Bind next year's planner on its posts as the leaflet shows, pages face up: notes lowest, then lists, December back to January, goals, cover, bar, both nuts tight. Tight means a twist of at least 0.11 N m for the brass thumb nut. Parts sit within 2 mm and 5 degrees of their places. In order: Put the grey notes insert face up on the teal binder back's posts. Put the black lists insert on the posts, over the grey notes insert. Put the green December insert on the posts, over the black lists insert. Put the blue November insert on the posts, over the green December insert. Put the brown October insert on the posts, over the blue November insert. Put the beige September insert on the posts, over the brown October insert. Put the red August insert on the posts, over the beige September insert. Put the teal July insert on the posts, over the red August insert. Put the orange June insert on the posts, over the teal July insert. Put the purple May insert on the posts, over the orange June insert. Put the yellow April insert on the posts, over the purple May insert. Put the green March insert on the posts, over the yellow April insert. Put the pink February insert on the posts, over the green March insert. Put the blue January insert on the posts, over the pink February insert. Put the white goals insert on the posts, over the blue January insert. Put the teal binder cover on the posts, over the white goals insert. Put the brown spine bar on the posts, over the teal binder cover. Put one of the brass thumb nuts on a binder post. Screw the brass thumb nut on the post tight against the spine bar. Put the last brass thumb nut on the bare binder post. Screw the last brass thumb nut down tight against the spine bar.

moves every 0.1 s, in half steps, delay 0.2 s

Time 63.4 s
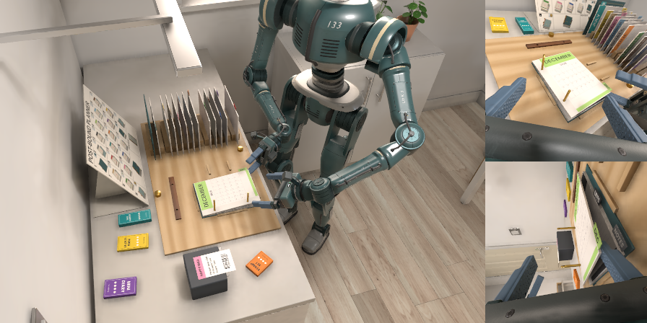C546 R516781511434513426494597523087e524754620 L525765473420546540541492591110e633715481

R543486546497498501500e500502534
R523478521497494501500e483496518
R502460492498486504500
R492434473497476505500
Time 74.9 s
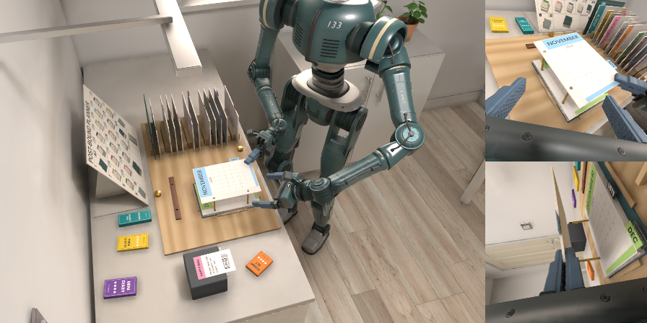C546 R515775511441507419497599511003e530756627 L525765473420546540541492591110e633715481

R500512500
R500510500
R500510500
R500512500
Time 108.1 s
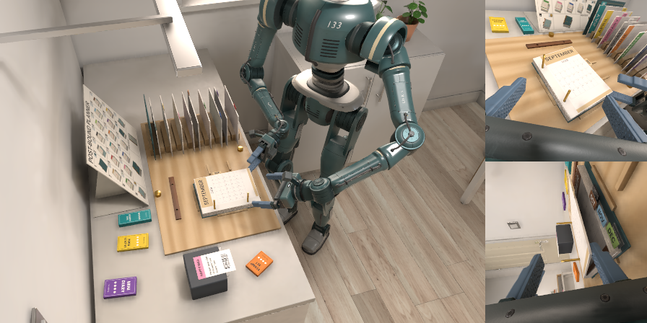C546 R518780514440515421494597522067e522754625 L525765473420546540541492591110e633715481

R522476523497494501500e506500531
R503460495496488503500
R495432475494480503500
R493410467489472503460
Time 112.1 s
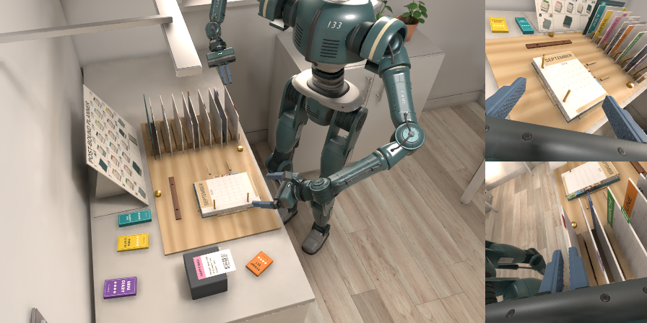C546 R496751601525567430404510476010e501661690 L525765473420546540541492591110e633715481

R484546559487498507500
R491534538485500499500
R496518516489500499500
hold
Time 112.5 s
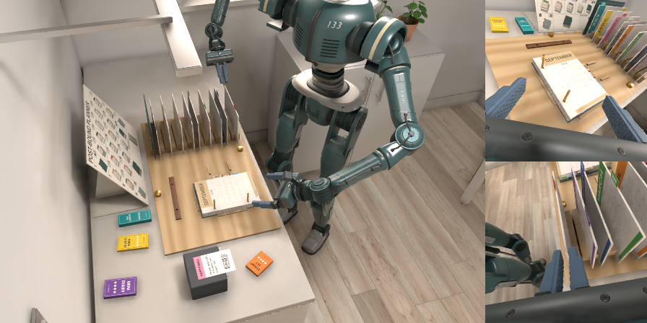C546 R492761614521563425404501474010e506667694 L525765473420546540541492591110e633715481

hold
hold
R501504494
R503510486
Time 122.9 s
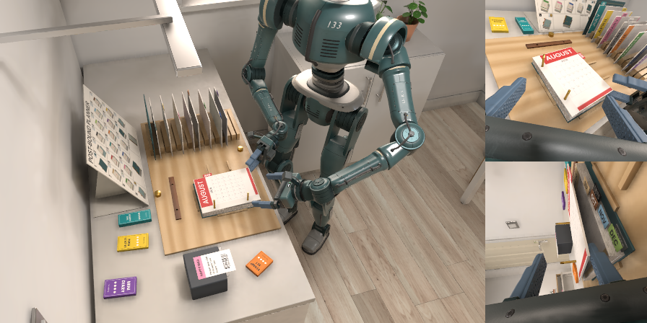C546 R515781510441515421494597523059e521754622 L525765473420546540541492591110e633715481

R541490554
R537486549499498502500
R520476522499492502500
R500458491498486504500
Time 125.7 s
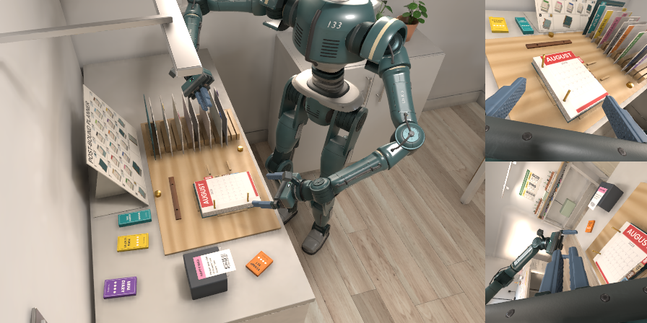C546 R477725530536530412427568493010e469688652 L525765473420546540541492591110e633715481

R421538580506488531500
R421538580508488532500
R421538580508488532500
R421538580507490529500
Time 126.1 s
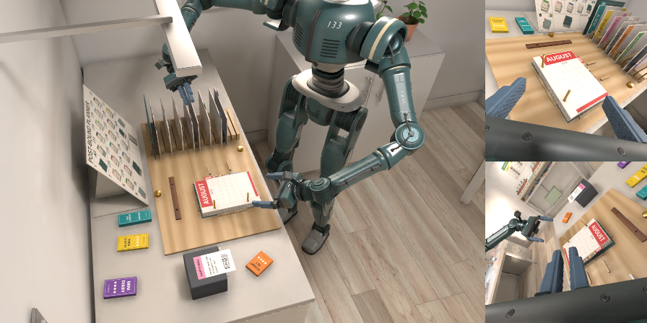C546 R461733547535542416414550489010e472687659 L525765473420546540541492591110e633715481

R419538579507490529500
R419538579506488531500
R419536579508488532500e497496496
R419538579508488532500
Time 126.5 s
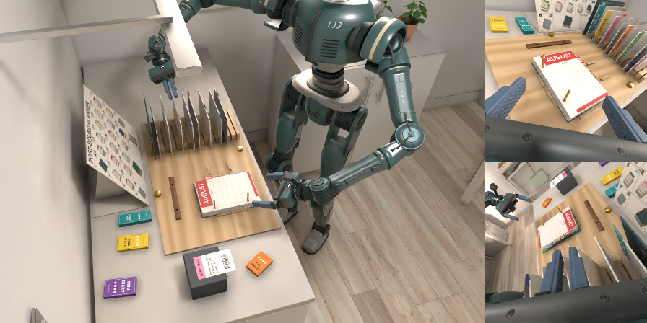C546 R443741564531553421406531484010e473687661 L525765473420546540541492591110e633715481

R419536579506488531500
R424542577505490528500
R433546569501492523500
R448550558496494516500
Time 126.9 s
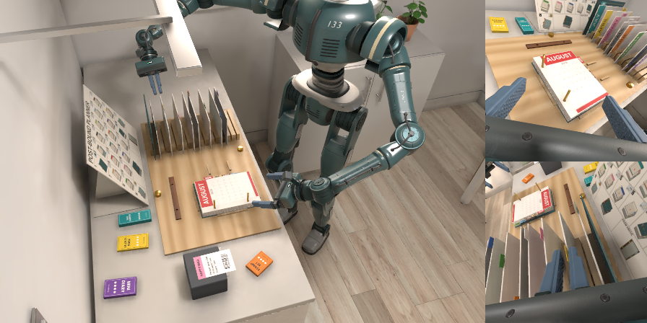C546 R426749581525563426403510476010e472688659 L525765473420546540541492591110e633715481

R469550540492496507500
R487544525490500501500
R496524512
hold
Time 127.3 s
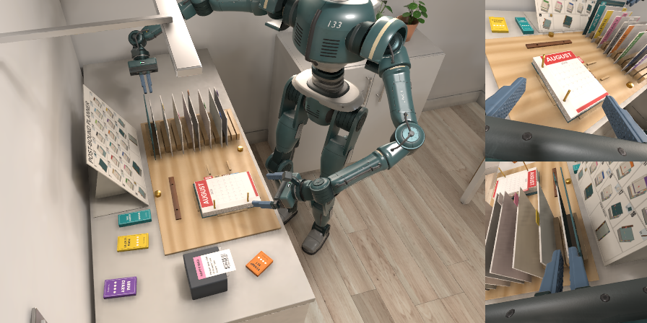C546 R417759592522562425404500472010e471695653 L525765473420546540541492591110e633715481

hold
hold
R502506492
R504512484
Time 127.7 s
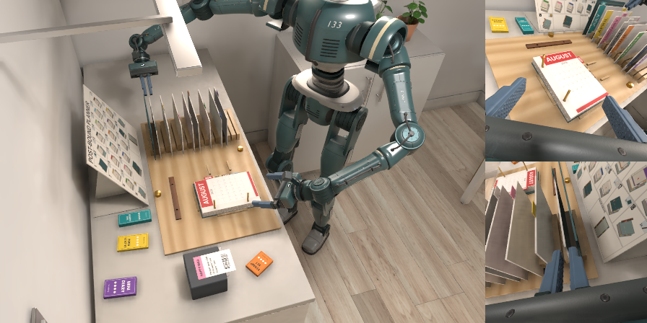C546 R417761593521561424404500473010e471696653 L525765473420546540541492591110e633715481

R507520474
R509524471
R508522473
R507516479
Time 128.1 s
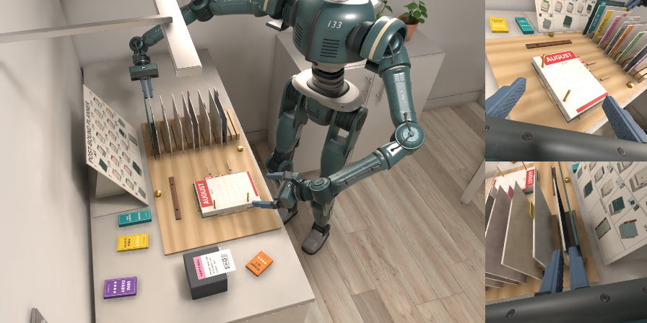C546 R418764589521561424404500473010e471698650 L525765473420546540541492591110e633715481

R501508489
R502504496
hold
R500500500500500500490
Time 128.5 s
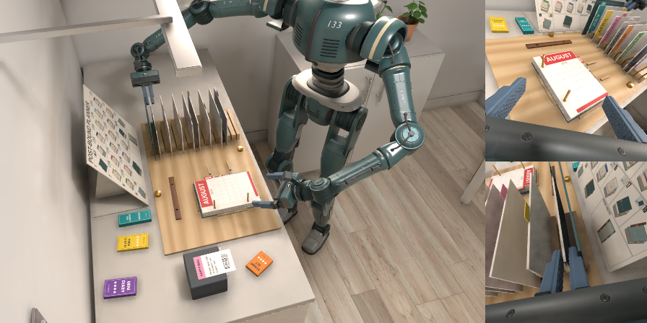C546 R419767585521561424404500473010e471699649 L525765473420546540541492591110e633715481

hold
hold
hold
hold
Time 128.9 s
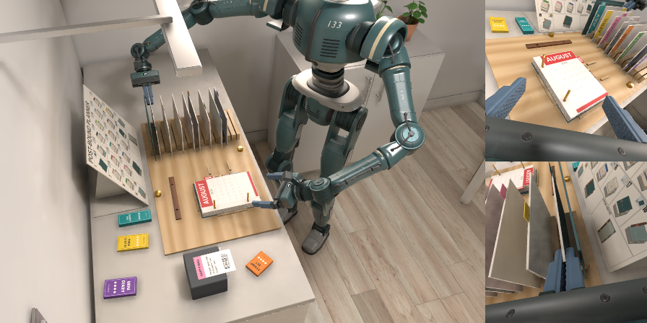C546 R419767585521561424404500473003e471699649 L525765473420546540541492591110e633715481

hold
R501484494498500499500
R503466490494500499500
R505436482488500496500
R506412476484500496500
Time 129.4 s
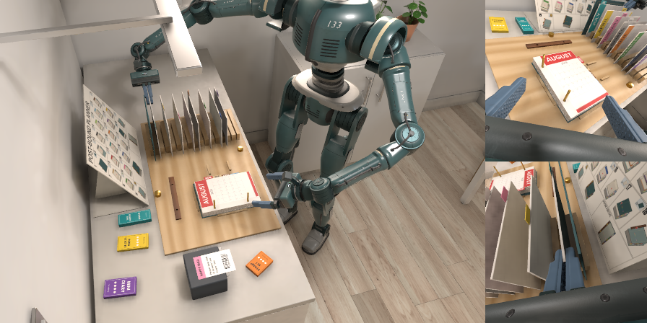C546 R419764584521560423404500473004e471698650 L525765473420546540541492591110e633715481

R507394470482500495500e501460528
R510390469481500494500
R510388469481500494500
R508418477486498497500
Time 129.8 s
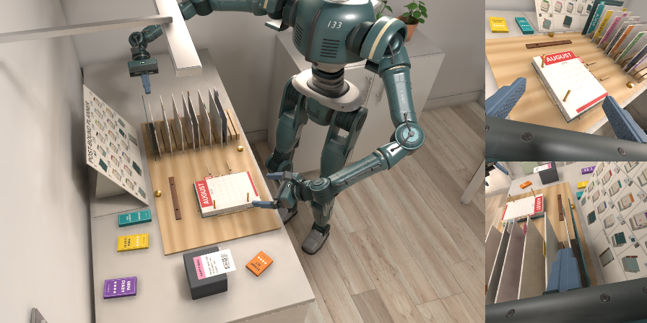C546 R421743578523549416404500473000e471690656 L525765473420546540541492591110e633715481

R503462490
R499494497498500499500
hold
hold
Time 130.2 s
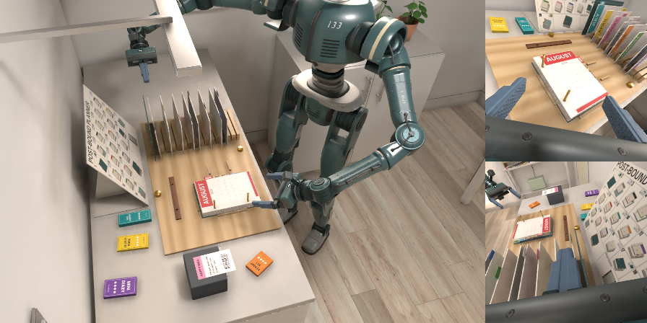C546 R422732575524544413404500473000e472688658 L525765473420546540541492591110e633715481

R501500503500500500510
R505504512
R511508526502500501500
R521514550504500502500
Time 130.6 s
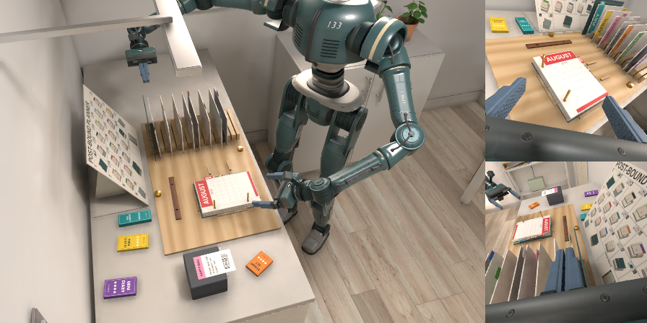C546 R422733577524544413404500473010e472688659 L525765473420546540541492591110e633715481

R527520572506500501500
R533522586506500501500
R536524590506500501500
R537526591506498501500
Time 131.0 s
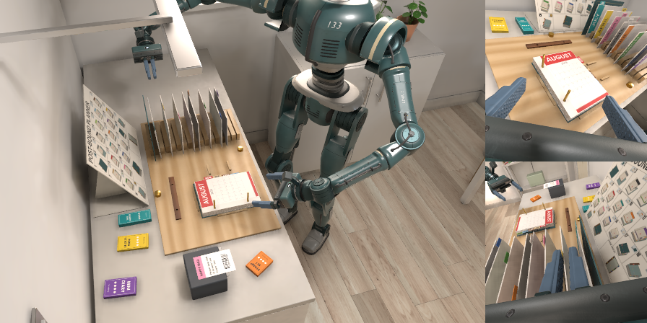C546 R427736590523547415404500473010e477685669 L525765473420546540541492591110e633715481

R536526590506498501500
R535524587506500501500
R532522579506500501500
R525516559
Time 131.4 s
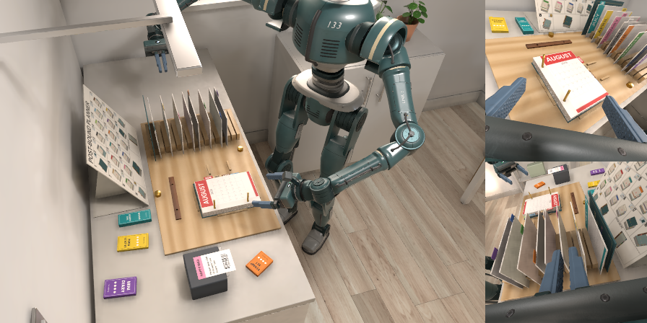C546 R435742609523551417404500474010e485679679 L525765473420546540541492591110e633715481

R516510538503498499500
R507506517
hold
R500500500
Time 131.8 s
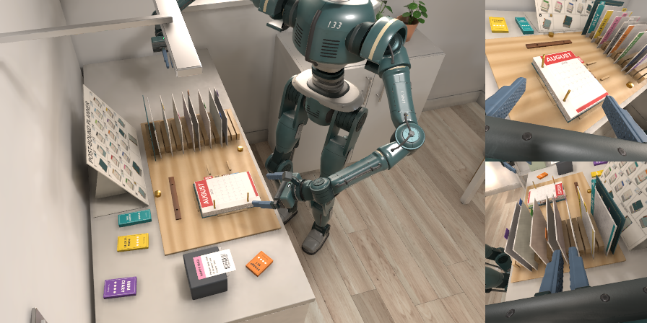C546 R438744618523553418404500473010e488677682 L525765473420546540541492591110e633715481

hold
R498500499
R491504491502500501500
R483506482
R465512463504500500500
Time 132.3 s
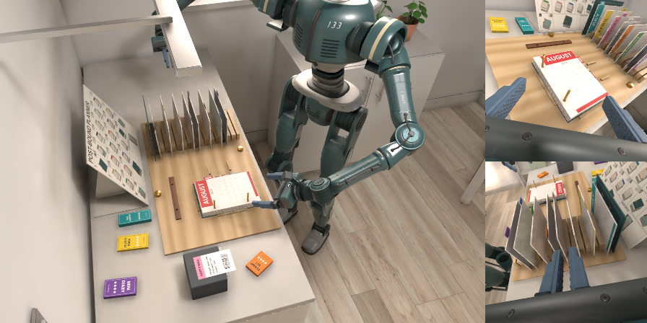C546 R438745617523553419404500473010e487677681 L525765473420546540541492591110e633715481

R450518450507500499500
R440522438509500500500
R437522436509502500500
R437524436507502499500
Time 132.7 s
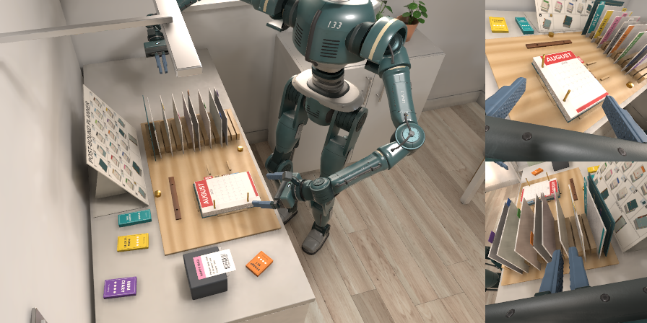C546 R428748608524557421404502472010e480684673 L525765473420546540541492591110e633715481

R444528440507500499500e457534411
R459538450506500501500e468530421
R473542462
R490544481
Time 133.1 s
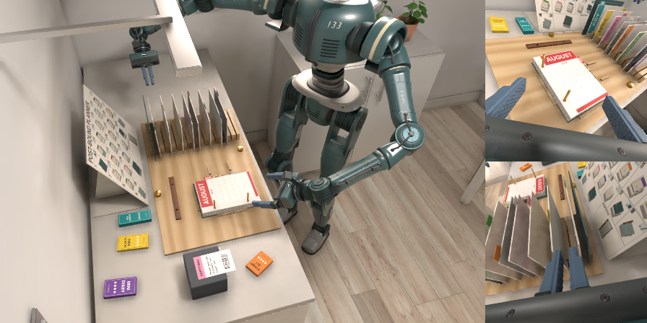C546 R417754595524560424404503473010e471692655 L525765473420546540541492591110e633715481

R499534490
R499520497
hold
hold
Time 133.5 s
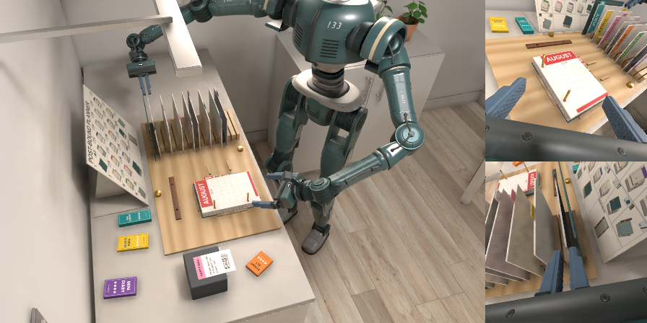C546 R416761592523561424404503473010e470697649 L525765473420546540541492591110e633715481

hold
R503504495
R505510487
R509520475
R510524469
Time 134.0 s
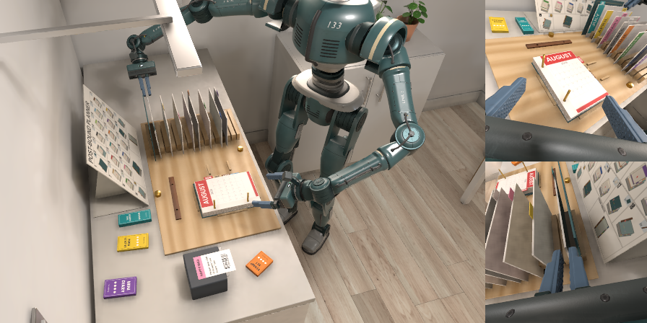C546 R416762591523561424404503473010e470698649 L525765473420546540541492591110e633715481

R509522471
R507518479502500501500
R504510488
hold
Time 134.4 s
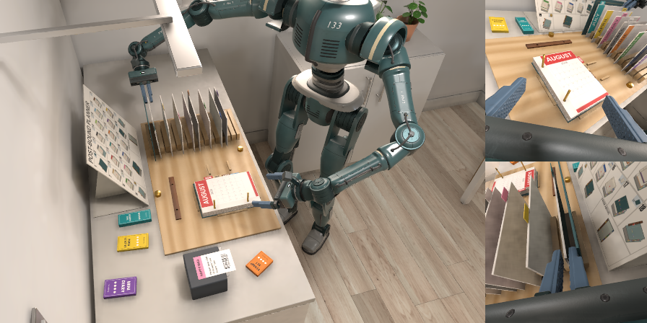C546 R418766585523561424404503473010e470700646 L525765473420546540541492591110e633715481

hold
R500500500500500500490
hold
hold
hold
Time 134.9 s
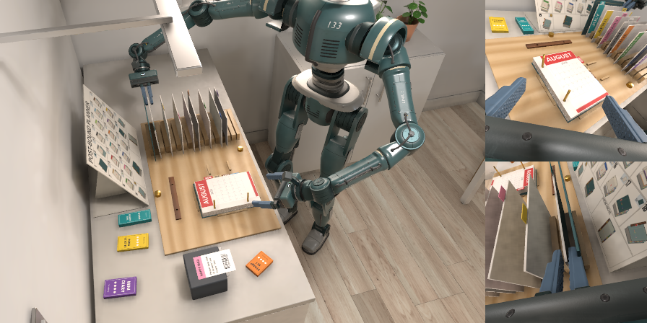C546 R418767585523562425404503473003e470700646 L525765473420546540541492591110e633715481

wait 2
R500484496496500498500
R501464489492500498500
R503432477486500497500
R505408469481502494500
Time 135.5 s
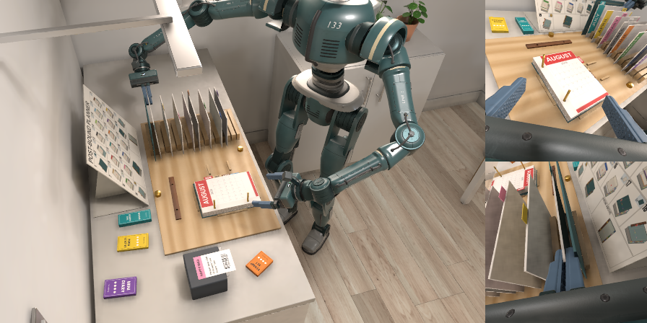C546 R418765584523560424404503473003e470699647 L525765473420546540541492591110e633715481

R506390464478502495500
R507386463476500494500
R507384463476500494500
R508384461474500493500
